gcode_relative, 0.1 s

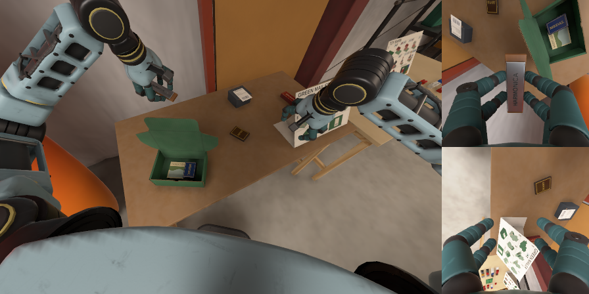R 470 -171 348, 37 2 -93, 64 72 27, 63, tips 18 -40 131, 19 40 131, -19 40 131, -19 -40 131. L 473 260 417, 37 3 -93, -87 35 -34, 22, tips 19 19 130, 19 -19 130, -19 -19 130, -19 19 130. Base. Head 10 57. Camera 120 13 699, 53 9 -84, 17 -98 0

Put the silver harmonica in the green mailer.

T1 G91 G1 X0.1 Y0.5 Z0.0 A0.0 B0.0 C0.0 S62.7
T2 G91 G1 X0.1 Y0.5 Z-0.2 A0.0 B0.0 C0.0 S7.5
M100 (base) -17.1 9.6 0.1
